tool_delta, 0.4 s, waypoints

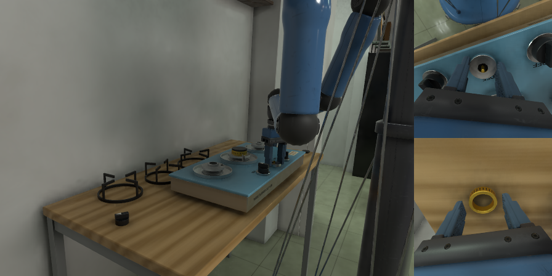R 352 365 1479, -13 99 6, -40 0 -92, 67. L 250 304 1009, 0 100 0, -89 0 -45, 46. Base. Camera 394, 0 22 98, 100 -2 0

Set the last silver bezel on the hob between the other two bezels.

R501500509500500500500 L500500506500500500491 B500500500
